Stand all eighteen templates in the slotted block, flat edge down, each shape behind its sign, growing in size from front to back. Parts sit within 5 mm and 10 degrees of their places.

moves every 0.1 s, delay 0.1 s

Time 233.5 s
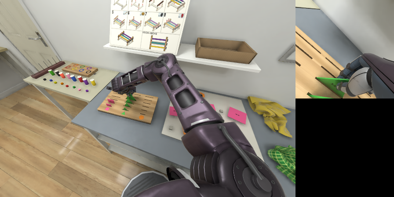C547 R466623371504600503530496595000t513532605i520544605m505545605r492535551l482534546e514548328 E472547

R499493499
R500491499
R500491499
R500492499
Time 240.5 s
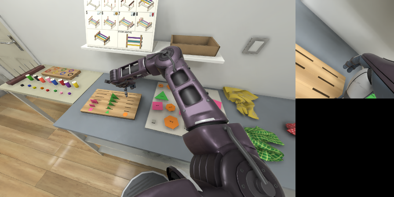C547 R466614372502600499531500595072t512497605i520582606m506581605r492534555l482533550e512543329 E472547

B489494487
B481487475
B468479461
B464476456
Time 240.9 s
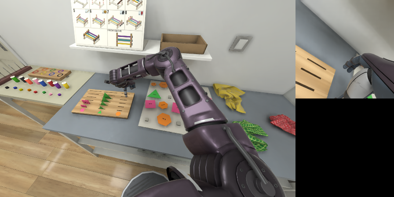C548 R467615371504600498531500595072t513497605i520582606m506581605r492534555l482533550e516543327 E472547

B469480463
B482488479
B490493488
B486487481
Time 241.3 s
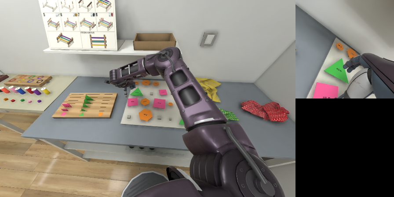C547 R465614372502600499531500595072t513497605i520582606m506581605r492534555l482533550e513543329 E472547

B476478466
B468472457
B469473459
B479481472
